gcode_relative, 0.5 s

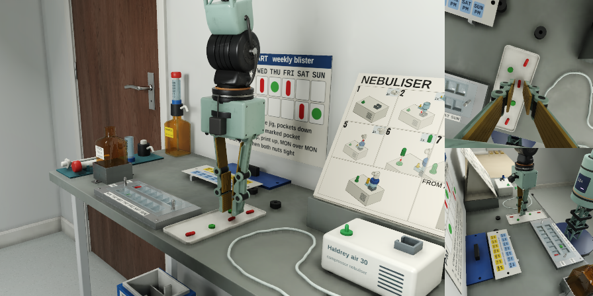R 678 158 48, 0 1 -100, 16 -99 -1, 23. Camera 49 -508 408, 65 72 -24, 74 -67 0

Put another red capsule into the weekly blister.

G91 G1 X1.5 Y-0.6 Z-13.5 A0.2 B0.1 C-0.6 S14.6
